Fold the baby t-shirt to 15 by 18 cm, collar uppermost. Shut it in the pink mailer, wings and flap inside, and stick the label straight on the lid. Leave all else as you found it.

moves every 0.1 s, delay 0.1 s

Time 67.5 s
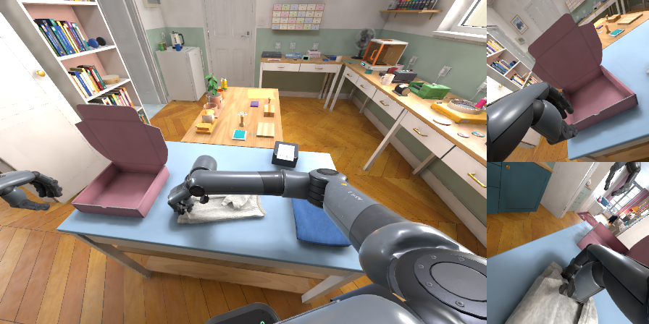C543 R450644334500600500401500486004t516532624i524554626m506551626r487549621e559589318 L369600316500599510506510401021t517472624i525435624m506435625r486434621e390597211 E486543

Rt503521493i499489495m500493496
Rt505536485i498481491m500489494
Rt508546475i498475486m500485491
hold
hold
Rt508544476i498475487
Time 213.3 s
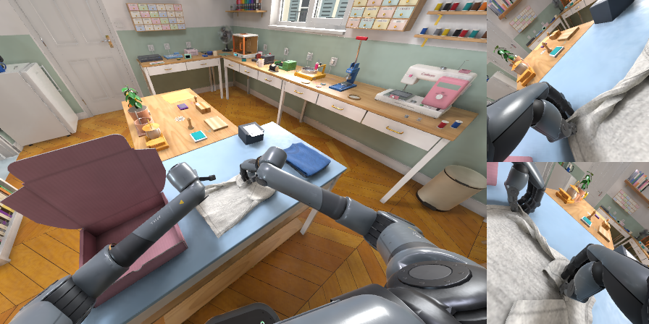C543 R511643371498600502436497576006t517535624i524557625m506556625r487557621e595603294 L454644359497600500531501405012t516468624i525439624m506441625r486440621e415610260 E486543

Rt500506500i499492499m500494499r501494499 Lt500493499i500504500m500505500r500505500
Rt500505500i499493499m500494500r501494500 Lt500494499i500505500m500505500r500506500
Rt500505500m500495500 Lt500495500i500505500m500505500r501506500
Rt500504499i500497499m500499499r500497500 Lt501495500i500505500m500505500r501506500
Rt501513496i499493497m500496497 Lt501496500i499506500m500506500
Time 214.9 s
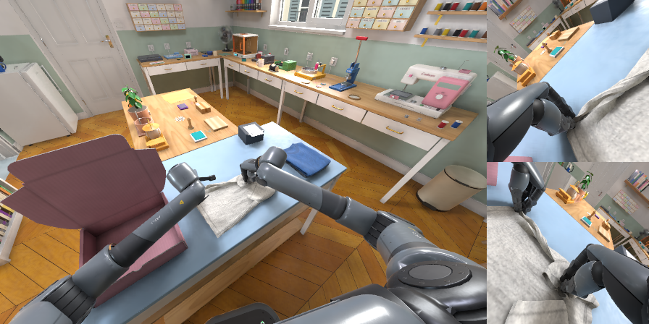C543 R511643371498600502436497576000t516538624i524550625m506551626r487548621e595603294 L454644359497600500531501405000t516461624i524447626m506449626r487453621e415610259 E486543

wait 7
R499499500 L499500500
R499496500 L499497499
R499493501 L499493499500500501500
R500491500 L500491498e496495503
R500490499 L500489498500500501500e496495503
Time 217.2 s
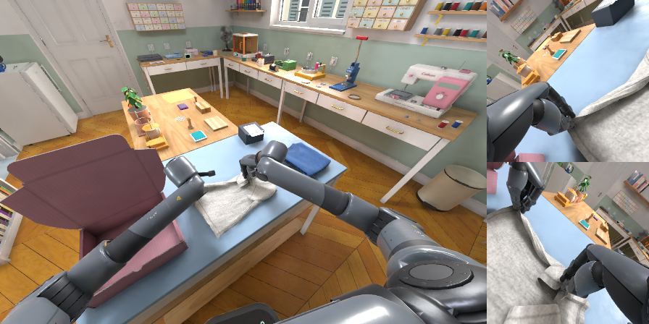C543 R510637371498600502436497576000t516539624i524550625m506551626r487548621e595601295 L454636358495600499531501405000t516459624i524447625m506449626r487453621e414608261 E486543

R500493499 L502489493498499499500
R500493498 L503490492
R500495498 L504491491498499499500
R500497497 L504494489497499499500
R500498497 L505497488496498499500
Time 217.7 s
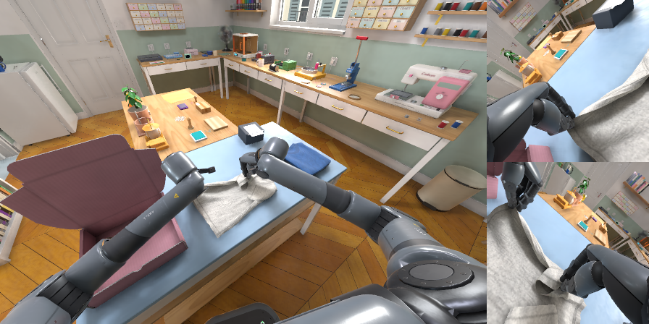C543 R510633371498600502436497576000t516539624i524550625m506551626r487548621e596600295 L455631354496600497533498406000t516459624i524447625m506449626r487453621e414608261 E486543

R501501496499500499500 L507501486496498498500
R502503495497500498500 L508505484495497497500
R502505494497500498500 L508508483495497497500
R502506494498500498500 L508510484495497497500
R502507494498500498500 L506511487495497497500
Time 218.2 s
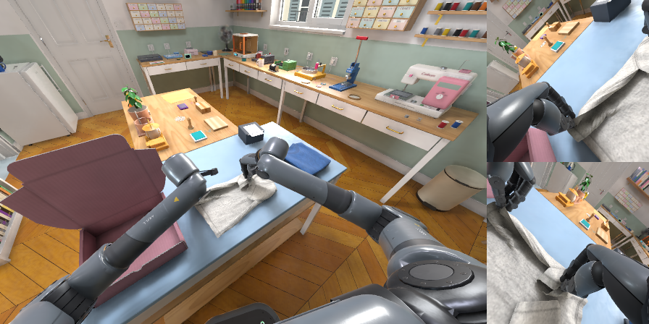C543 R511634368500600499436501577000t516539624i524550625m506551626r487548621e596600295 L459632346501599488537489408000t516459624i524447625m506449626r487453621e416611259 E486543

R501507496497500498500 L505511491495497496500
R501508497497500498500 L504511493495497496500
R501508498498500498500 L503511494496497497500
R501507498 L503510495497498498500
R501505498499500499500 L502509497497499498500
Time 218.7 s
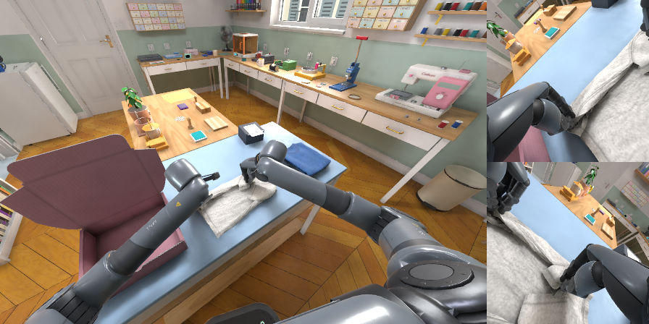C543 R512638366504600495436507576000t516539624i524550625m506551626r487548621e596600295 L462638340508598480541478412000t516459624i524447625m506449626r487453621e418614256 E486543

R501503498 L501505499
R500501500
hold
hold
R500502499 L500501500
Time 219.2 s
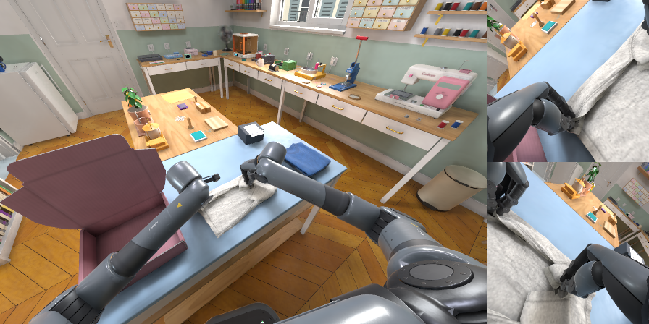C543 R512640365505600494436508576000t516539624i524550625m506551626r487548621e596601295 L462641339510597477542475413000t516459624i524447625m506448626r487453621e419614256 E486543

R501504499 L500503500e497499500
R501505499 L500504500500499500500e497499499
R501504499 L500504501
hold
hold
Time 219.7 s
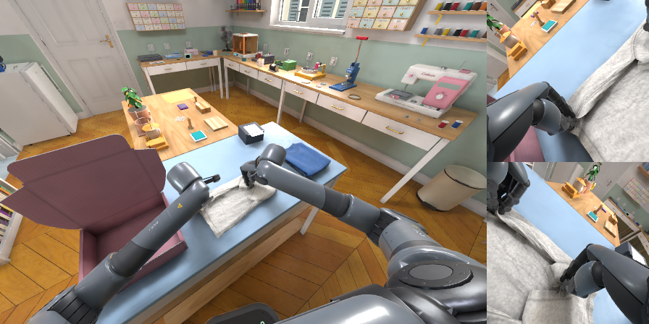C543 R513641365505600494436508576000t516539624i524550625m506551626r487548621e596601294 L462642339510597478542475413000t516459624i524447625m506448626r487453621e418614256 E486543

hold
Rt503522492i499488495m500493496r500501500 Lt504474488i499516493m500510494r500499500
Rt502511495i500497498m500500498r499506501 Lt503487494i500506497m500502497r499493500
Rt501497498i501509500m500510499r499511500 Lt501505498i501493499m500491498r498482502
Rt501489499i501514500m500513499r499513500 Lt501514500i501486500m500488498r498483500
Rt501487500i501516500m500514500 Lt501515500i501486499m500486499
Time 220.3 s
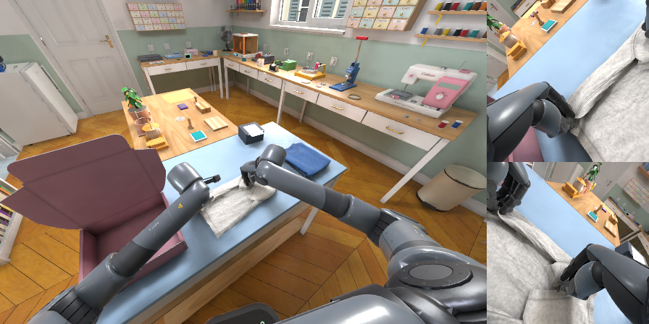C543 R513642365505600494436508576000t516540623i524553625m506554625r487553621e596601294 L463642340510597478542475413000t516459623i524446625m506446625r487445622e418614256 E486543

Ri501510500m500507500r499508500 Lt500512501i501491500m500491500
Rt500496501i500503500 Lt500504500i500497500r500498499
Lm500500501
Rt500501500 Lr500499500
Ri500499500
hold
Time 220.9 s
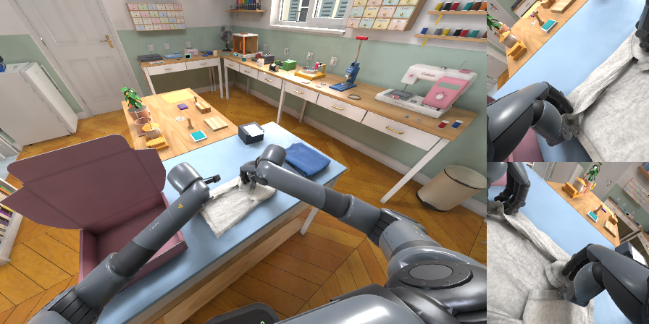C543 R513642365505600494436508576021t517528623i525565625m506566624r486565621e596601294 L463642340510597478542475413024t517473623i525433624m506434625r486433621e418614256 E486543

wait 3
R500499500 L500498500
R500495500 L500491499501500500500
R500490500 L500485499502500501500
R501488500501500500500 L501482498503500501500
R501488499 L502482497503500501500
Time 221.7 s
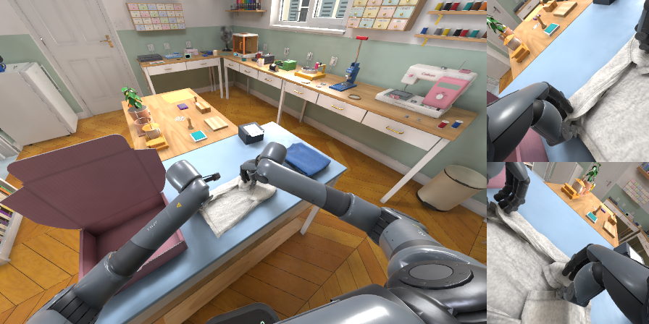C543 R513639365505600494436508576021t517528623i525565625m506566624r486565621e596601295 L463638339510597480543478412024t517473623i525433625m506434625r486433621e418614256 E486543

R501488499501500501500 L504484495504500502500
R502487499 L507486491505500503500
R504488498501500501500 L512487485505500503500
R507488496502500502500 L517488481505500503500
R511489494502500502500 L520490478505500503500
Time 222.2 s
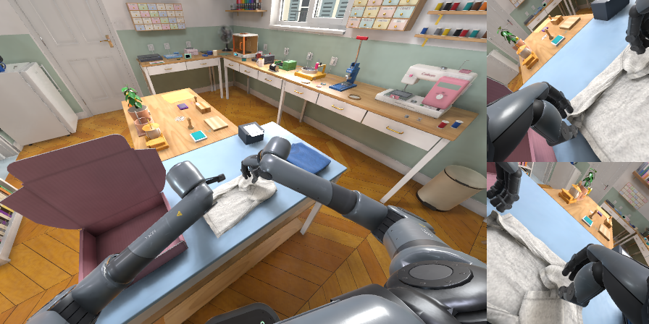C543 R514633364504600496436505577021t517528623i525565625m506566624r486565621e598599294 L466631335506599487543486411024t517473623i525433625m506434625r486433621e418614256 E486543

R514491493502500502500 L521492477505500503500
R515494492502500502500 L519496478505500502500
R515497492 L517500479504500502500
R513499492501500501500 L516502481e503503497
R512501493502500501500 L515503483502500501500
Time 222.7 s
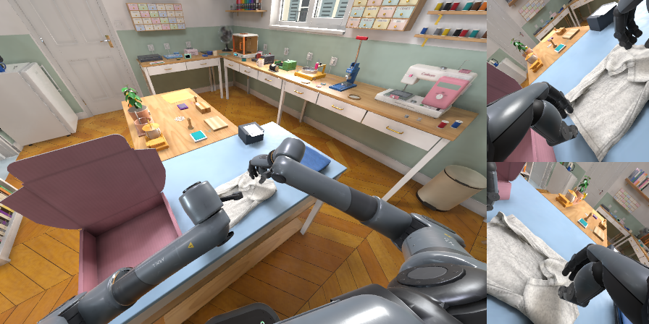C543 R521629361500600500436500577021t517528623i525565625m506566624r486565621e606597288 L476627324501600497544497410024t517473623i525433625m506434625r486433621e421617253 E486543

R511503494 L513505484502500501500
R510505495501500501500 L512506485501500501500
R508505496 L510507487501500501500
R506504497 L507506490
R503502498
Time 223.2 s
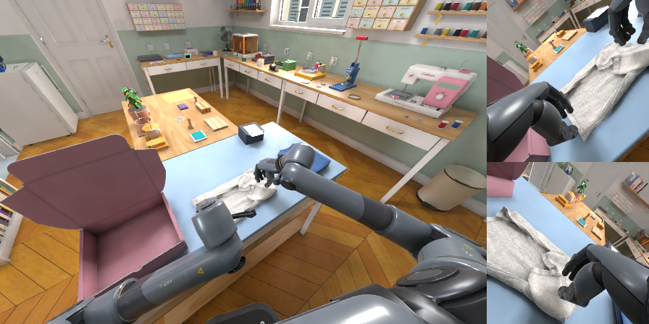C543 R527631358498600502436497576021t517528623i525565625m506566624r486565621e611596281 L483631315499600501544501410024t517473623i525433625m506434625r486433621e422619251 E486543

L501501499
hold
hold
R500503500 L501503499
R499506500 L502506498
R499509500 L503508497500499501500
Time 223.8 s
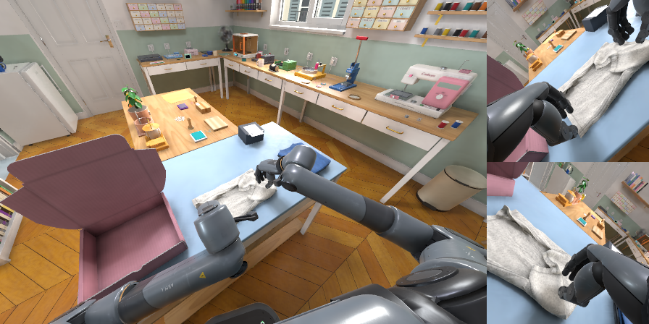C543 R527632357498600502436497576021t517528623i525565625m506566624r486565621e612596280 L484632314500600501544501410024t517473623i525433625m506434625r486433621e423619250 E486543

R499510500 L503510497
R498511500 L503511497500498501500
R498512499 L503512497500498501500
R498512499 L502513498500499501500
R499512500 L501513498e497500498
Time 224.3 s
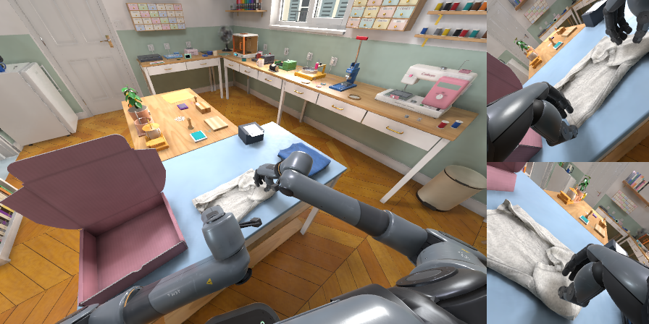C543 R526638357498600502436498577021t517528623i525565625m506566624r486565621e610598279 L486638312498600501546502411024t517473623i525433625m506434625r486433621e424620248 E486543

R498511500 L500512499
R498510500 L500511500
R499508500 L500510500
R499507500 L500508500
L500504500
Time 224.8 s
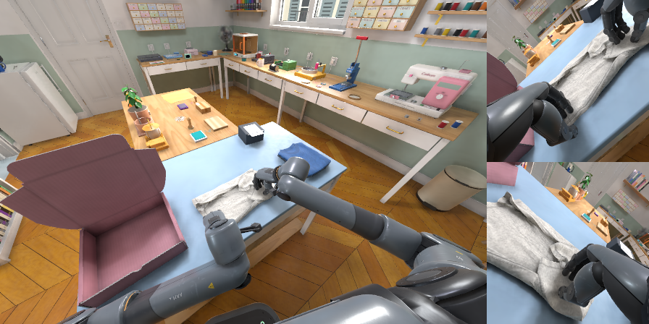C543 R526643357498600502436498577021t517528623i525565625m506566624r486565621e609601278 L486644312497600501546502411024t517473623i525433625m506434625r486433621e423620247 E486543

hold
Lm500499500
hold
Rt500502500i500497500m500498500r500498500 Lt500499500i500501500m500502500r500502500
Rt500504500i499495500m500495500r500495500 Lt500496500i500504500m500505500r500505500
Rt500504500i499494500
Rt500504500i499494500m500495500r500495500 Lt500496500i500504500m500505500r500505500
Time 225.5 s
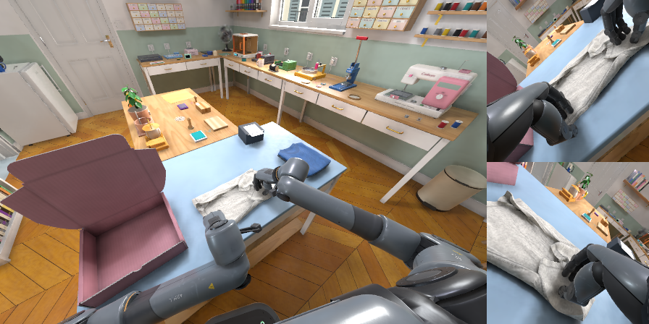C543 R525644357498600502436497576016t517530623i525562625m506563624r486562621e609601278 L486644312497600501546502411019t517471623i525435624m506437624r486436621e423620247 E486543

Rt500504500i499494500m500495500r500495500 Lt500497500i500504500m500505500r500505500
Rt500504500i499494500m500495500r500495500 Lt500497500i500504500m500505500r500505500
Rt500504500i499493499m500495500r500495500 Lt500497500i500504500m500505500r500505500
Rt500505500i499493499m500495500r500495500 Lt500497500i500504500m500505500r500505500
Rt500505500i499494499m500495500r500495500 Lt500497500i500504500m500505500r500505500
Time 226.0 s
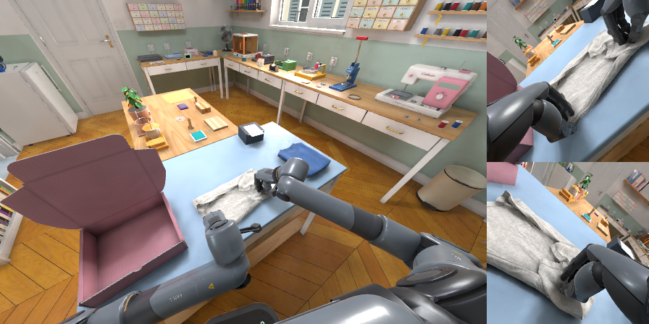C543 R525643357498600502436497576003t517535624i524553625m506556625r487555621e609601278 L486644312497600501546502411008t517467623i525441624m506444624r487443621e423620247 E486543

Rt500505500i500495499m500495500r500494500 Lt500497500i500505500m500505500r500506500
Rt500506500m500494500r500495500 Lt500496500i500505500m500505500r501506500
Rt500507499 Lt500496500i500505500m500505500r500505500
Rt501508499m500496499 Lt500496500i500505500m500504500
Rt501507498 Lt500496500i500505499
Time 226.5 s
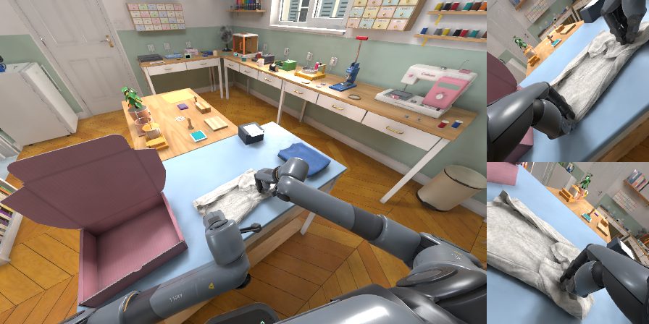C543 R525643357498600502436497576000t516539624i524549624m506550626r487548621e609601279 L486644312497600501546502411000t517462623i524447625m506451625r487451621e423620247 E486543

Rt502514495i499494497m500495497 Lt500495500i500505499
Rt503521492i499489496m500493497 Lt500495500
Rt504522491i499488495m500493496 Lt500494500
Li500502500
Lt501488495i499507497m500503498
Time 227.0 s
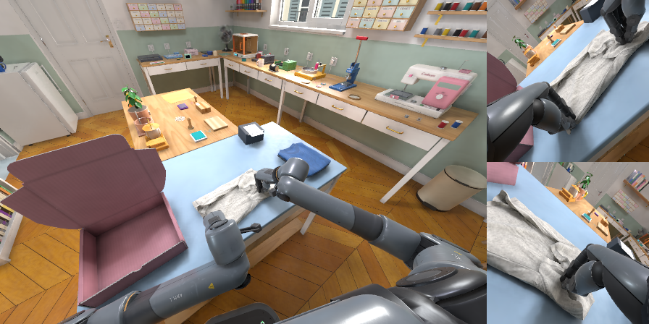C543 R525643357498600502436497576000t515543624i524550625m506549625r487548621e609601279 L486644312497600501546502411000t517460625i524449625m506452625r487452621e423620247 E486543

Lt503478491i499514495m500506497
Lt504471486i499518492m500508496
hold
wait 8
R500498500 L500499500
R500495500 L499495500501500500500
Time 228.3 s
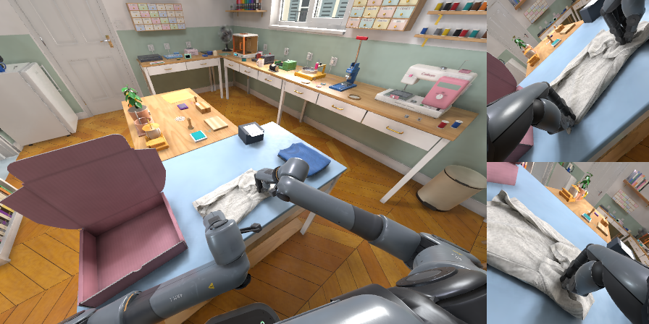C543 R525644357498600502436497576000t515543624i524550625m506549625r487548621e609601278 L486644312497600501546502411000t516457624i524451625m506453625r487452621e423621247 E486543

R499492501 L498492500501500501500
R499490501e502494504 L498490500501500501500t505473488
R499490501 L499489501
R499491501 L498489501501500500500
R499491501 L498491501501500501500
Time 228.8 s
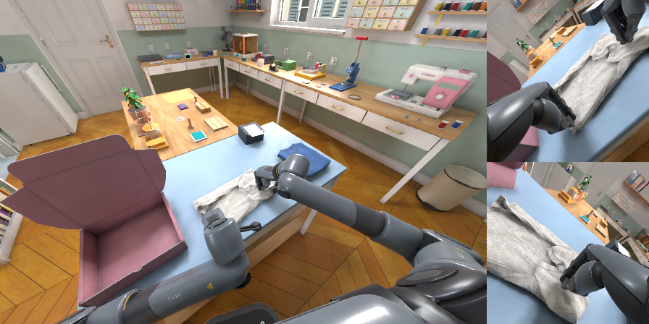C543 R525640358498600502436497576000t515543623i524550625m506549625r487548621e609599280 L485640312497600502546504411000t516457624i524450625m506453625r487452621e423620248 E486543

R499492500t501500500i500501500m500502500r500504500 L499493500
L500496500t501501500i500498500m500496500r500496500
R500499500t501500500
Rt501503499i500498499m500500499r500501500
Rt501502499i500498499 Lt501495499i500503499m500500499r500499500
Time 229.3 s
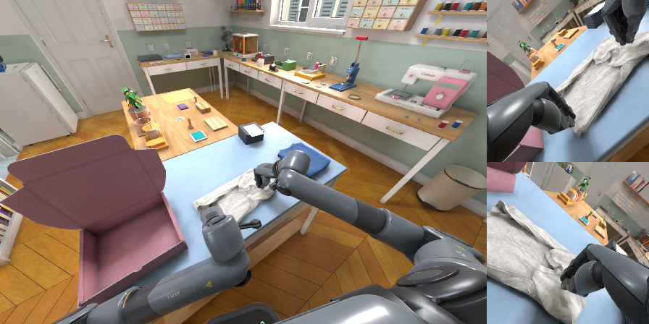C543 R525637358498600502436497576000t516542624i524552625m506551625r487551621e610598281 L485637313496600503546505411000t516458624i524448625m506450625r487449621e423620249 E486543

R500500500 Lt501494498i500505498
Rt501503499 Lt501498499i500503499m500500499
Rt501504499i500497499 Lm500500501
Lt500498499i500502499m500500501
Rt501503499i500498499 Lt500497499i500503499m500501500
Li500502499
hold
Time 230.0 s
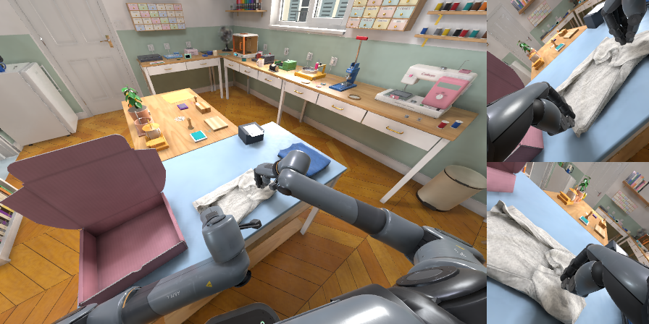C543 R525637358498600502436497577000t516542623i524552625m506551625r487552621e610598281 L485637313496600503546505411000t516458623i524448625m506450625r487448621e423620249 E486543

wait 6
Rt500503499
hold
hold
Rt501502499
hold
Ri500498500
hold
hold
hold
Rt500502499i500499499
R500500499t500499500i500502500m500502500r500503500 Lt500501499i500498500m500497500r500497500
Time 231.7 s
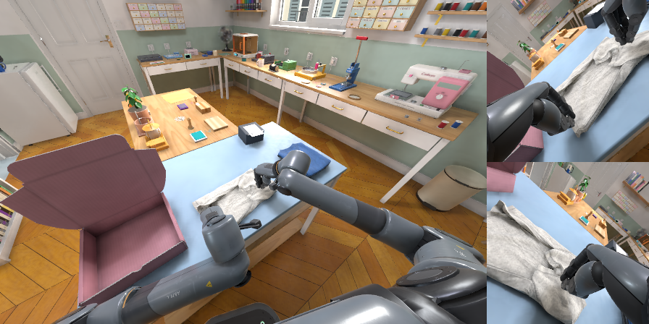C543 R525637358498600502436497577000t516542623i524552625m506551624r487552621e610598281 L485637313496600503546505411000t516458623i524447625m506450624r487448621e423620249 E486543

R501500498501500501500t500490500i501513501m500510500r499509500 L500500501500499500500t500510500i501490501m500490501r499491500
R501500498t500482500i502520501m500514500r499513500 Lt500518500i502481501m500485501r499488500
R501501498t500483500i501516500m500515500r499509499 L500501501t500517500i501485500m500486500r499486500
R500501498i501508499r499510500 L500501502500499500500t500511500m500489499r499490500
R500502498i500501499 L500502502r499493500
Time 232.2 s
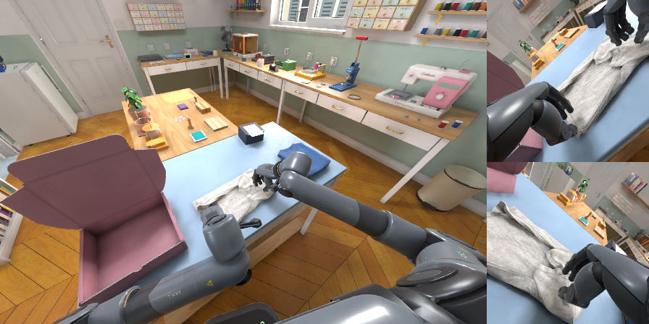C543 R525637357497600503436496576026t516526623i526570626m506566624r486563621e610598280 L485637313496600503547505412025t516474623i526431625m506435625r486435621e423620249 E486543

R500502498t500499500 L500502501m500497500r500497500
R500503498 L501503500
R500504499 L500505500t501499500i500501499
R500506499t501501501i500499500 L500507501i500501500
R500508499 L500508501
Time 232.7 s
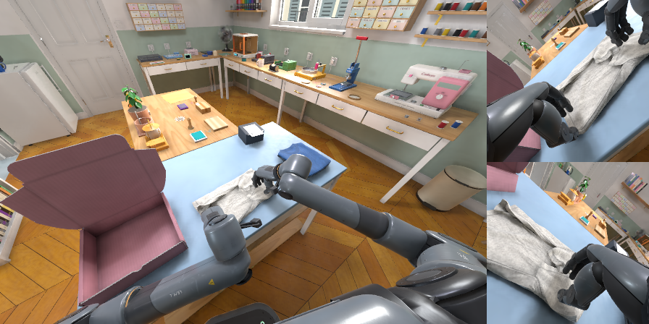C543 R525639356497600503436496576030t516523623i526570625m506569624r485569621e610599279 L485639314496600503547505412030t517476623i526430624m506430624r485430621e424620249 E486543

R500509500 L500509500
R500509500 L500510500e497500499
R500509500501500501500 L500509500e497499500
R500508499 L500507501
R500504499500500500500 L500504500
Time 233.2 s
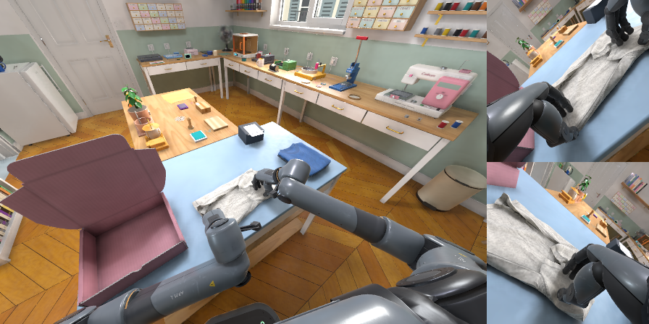C543 R525643356497600504436495576029t517524624i526569625m506569624r485569621e610601277 L485644314496600503547505412029t517476623i526431625m506430624r485430621e423620248 E486543

R500502500
hold
Lt500501501
Li500499500
Rt500505500i500495500m500496500r500495500 Lt500497500i500505499m500504500r500505500
Rt500506500i499494500m500495500 Lt500495500i499506500m500505500
Ri499494500r500495500 Lm500505500r500505500
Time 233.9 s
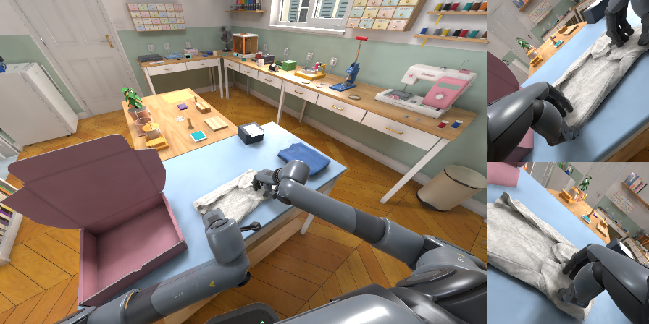C543 R525644356497600503436495576027t516525624i525568625m506568624r486568621e610601277 L485644314496600503547505412028t517475624i526431625m506431624r485431621e422620248 E486543

Rt500506500i499494500m500495500r500495500 L500503501500499500500t500495500i500504500m500505500r500505500
Rt500506500i499494500m500495500r500495500 Lt500494500i499506500m500505500r500505500
Rt500506500i499494500m500495500r500495500 Lt500494500m500505500r500505500
Rt501506500i499493500m500495500r500495500 Lt501493500i499506500m500505500r500506500
Rt501506499i499493499m500495500r500495500 Lt501492499i499506500m500505500r500506500
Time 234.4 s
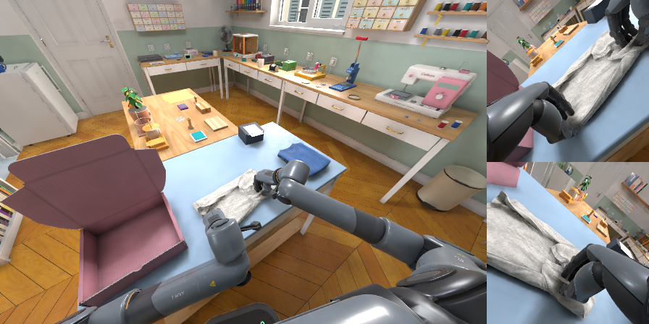C543 R525644356497600503436495576010t516533624i525559625m506560625r486560621e610601277 L485644314496600503548505412016t516472624i525440625m506439625r486439621e423620248 E486543

Rt500507499i499492499m500495500r500495500 Lt501491499i499506500m500505500r501506500
Ri499492499m500495500r500494500 Lt500492499i499507499m500505500r501506500
Rt500502500m500494500r500494500 Lt500494500i499507499m500505500r501506500
Rm500494499r501494500 L500503499t500495500i499507499m500505500r501506500
Ri500497499m500493499 Lt500493499i500501499m500506499
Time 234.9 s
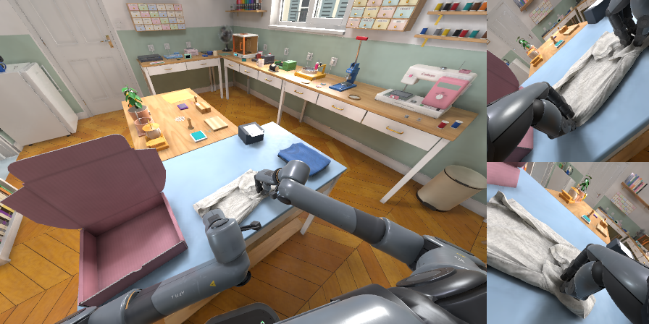C543 R525644356497600504436495576002t516535625i524552625m506555626r487552621e610601277 L485644315496600504548505413001t517464624i524447625m506446625r487448621e423620248 E486543

Rt501512497i500494498m500496498 Lt500497499i500501499m500506499
Rt502519494i499490496m500495497 Lt501488496i499508497m500503498
Rt503527490i499486494m500493495 Lt502479492i499514495m500506497
Rm500493496 Lt504470487i498519493m500508495
hold
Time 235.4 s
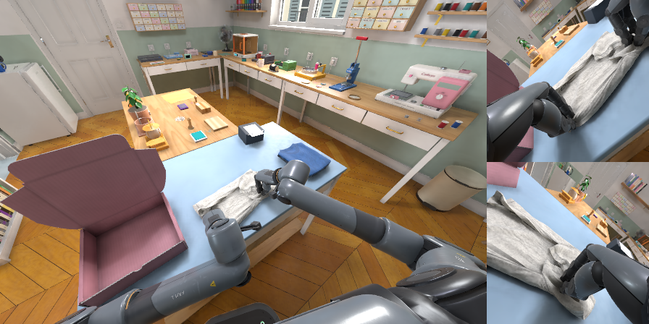C543 R525644356497600504436495576000t516535625i524550625m506552625r487548621e610601277 L485644314496600504548505413000t516463624i524448625m506448625r487453621e423620248 E486543

hold
hold
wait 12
R500499501 L499499500
R500495501 L498496500500501500500
R499492502 L498492501501501501500
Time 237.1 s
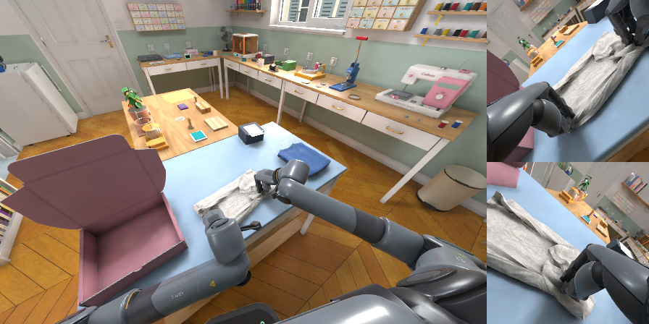C543 R525643356497600503436495576000t515535625i524549624m506552625r487548621e610601277 L485644314496600503548505413000t516463624i524449625m506448625r487453621e423620248 E486543

R498489502499500499500 L498488500501501501500
R498488502 L498487500501501501500
R498488502 L497488501
R499490501 L498489501501501500500
R499492501 L499492500
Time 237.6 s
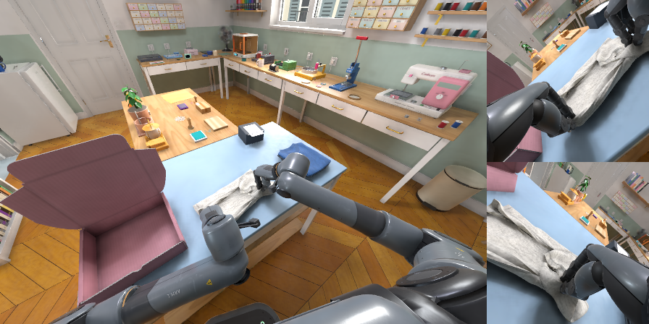C543 R524637357498600502436497577000t515535625i524549624m506552625r487548621e609599280 L484637315495600505547507412000t516462624i524449625m506448625r487453621e422619249 E486543

R500495501 L499496500
hold
L500499500
hold
hold
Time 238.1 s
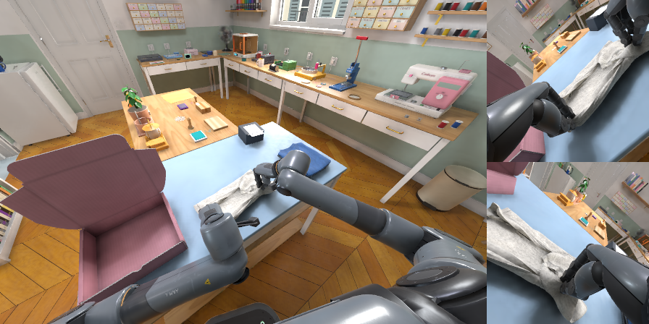C543 R524636357498600502436497577000t515535625i524549624m506552625r487548621e609599281 L483636315495600506546507412000t516462624i524449625m506448625r487453621e422619249 E486543

R502503497
R505506494
R506507493
R506507493
hold
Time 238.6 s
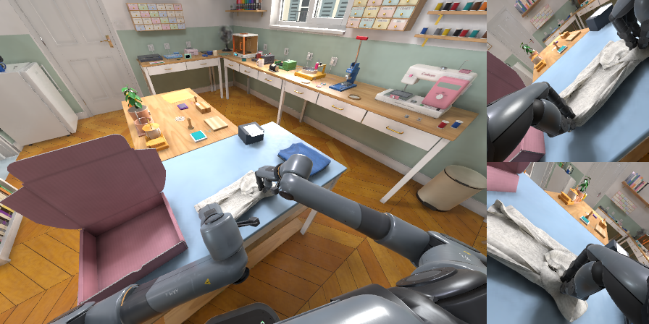C543 R526638355498600503436497576000t515535625i524549624m506552625r487548621e611599278 L483636315495600506546507412000t516462624i524449625m506448625r487453621e422619249 E486543

R501502499
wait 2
Rt504526491i499488495
Rt503518494i500495498m500499498r500505500
Rt502502498i501509501m500509500r499515501
Rt502491499i502517502m500513500r498518500
Rt502488499i502518499m500515500r499512500
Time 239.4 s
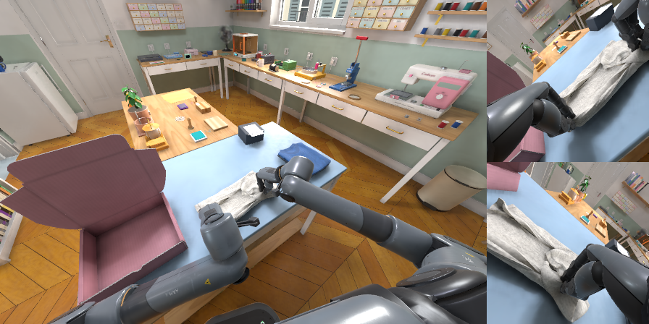C543 R526639354498600502436497576001t515536624i524552625m506555625r487553621e612599277 L483636315495600506546507412000t516462624i524449625m506448625r487453621e422619249 E486543

Ri501515498m500510500r499509499
Rt500495500i501506499m500504500
hold
hold
Ri500499500
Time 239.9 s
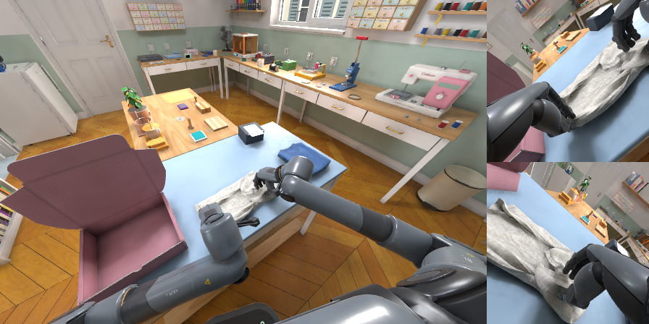C543 R526639354498600502436497576028t517524624i526569625m506569625r485569621e612599277 L483636315495600506546507412000t516462624i524449625m506448625r487453621e422619249 E486543

Rt500501500
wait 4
R500497500
R499493500
R498490501
R498488501
R499489501
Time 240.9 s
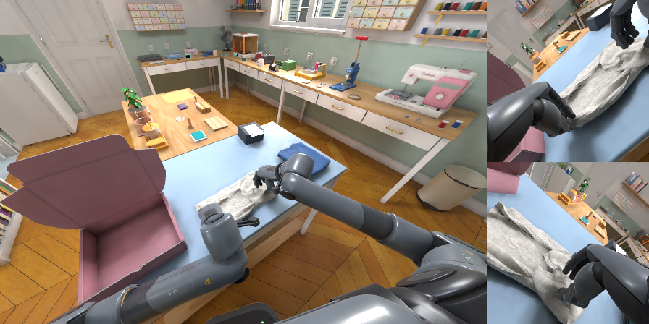C543 R526636355498600502436497576027t517525624i526569625m506569625r485569621e612598278 L483636315495600506546507412000t516462624i524449625m506448625r487453621e422619249 E486543

R499491500
R499495500
hold
hold
R499499500500497500500t500499500i500501500m500501500r500501500
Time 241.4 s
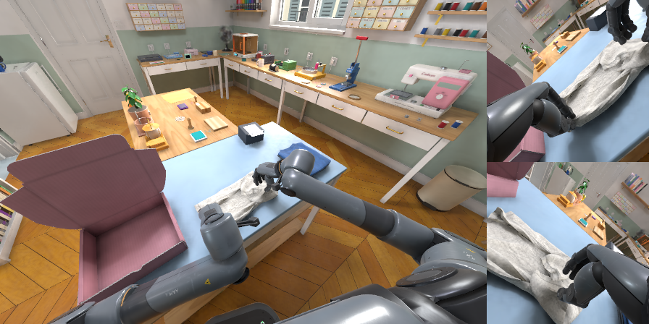C543 R526633355498600502436497576027t517525624i526569625m506569625r485569621e612597279 L483636315495600506546507412000t516462624i524449625m506448625r487453621e422619249 E486543

R497498499500493500500
R496498498500491500500
R496499497500490500500
R496498497500489500500
R496498498500488500500
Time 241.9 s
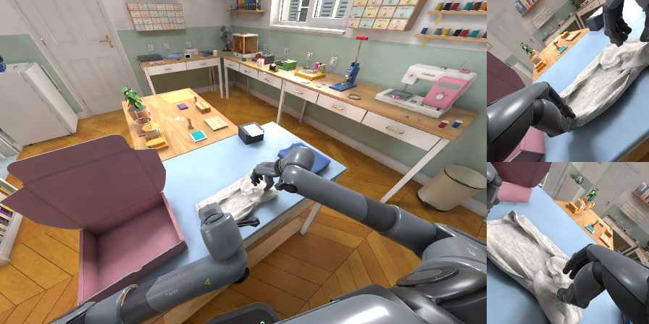C543 R524632354498600502427497568029t517524624i526570625m506569625r485570621e612595281 L483636315495600506546507412000t516462624i524449625m506448625r487453621e422619249 E486543

R495498498500487500500
R494498497500486499500
R494498497500486499500
R495499497500485500500
R495499496500484500500
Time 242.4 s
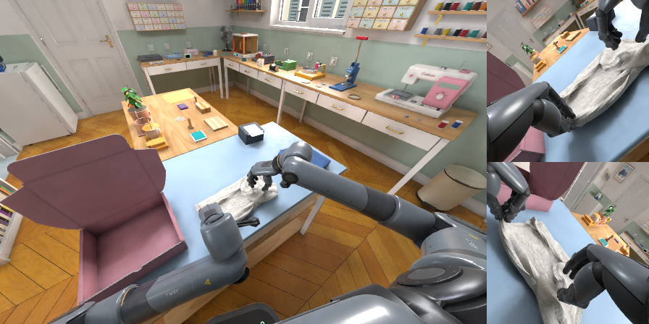C543 R521631352498600502411498545029t517524624i526570625m506569625r485570621e612591285 L483636315495600506546507412000t516462624i524449625m506448625r487453621e422619249 E486543

R494499496500484500500
R494500497499483500500
R494500497499483500500
R494501496500482500500
R494503496500481500500
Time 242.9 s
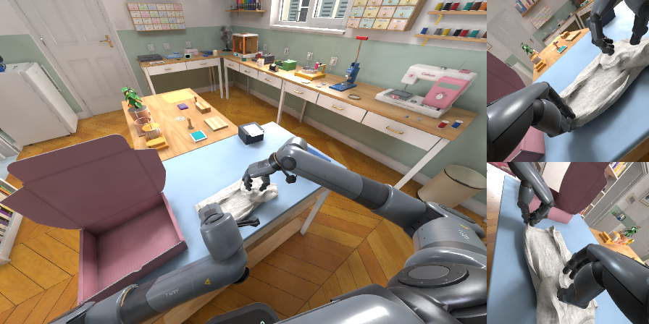C543 R518631350498600500401498515029t517524624i526570625m506569625r485570621e610589290 L483636315495600506546507412000t516462624i524449625m506448625r487453621e422619249 E486543

R493504496500481500500
R493506496500481500500
R494507496500481499500
R495507496500482500500
R497508497500483500500
